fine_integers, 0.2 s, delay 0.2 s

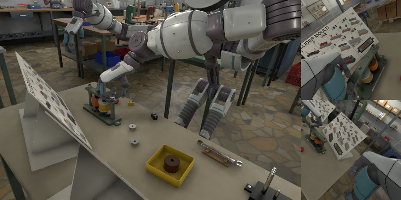R 573 -531 202, 0 0 -100, 94 35 0, 44, tips 21 26 153, 30 90 155, 6 90 154. L 688 -65 112, -2 0 -100, -88 47 1, 5, tips 24 -40 133, 27 -77 135, 9 -54 92. Base. Camera 1152 532 514, -67 -57 -47, -67 74 7
57322,-53099,20241,-17924,-25781,-19,4418,2148,2579,15341,2955,9039,15489,608,9034,15436,68822,-6543,11177,16164,-26774,-93,544,2404,-3974,13328,2661,-7674,13507,867,-5443,9245,0,0,0

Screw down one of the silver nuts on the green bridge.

57315,-53216,20174,-17923,-25779,-33,4424,2147,2587,15342,2950,8996,15485,610,9038,15432,68650,-6666,11214,25219,-18726,-63,583,2443,-4004,13331,2665,-7648,13494,866,-5461,9212,-1,-6,-1
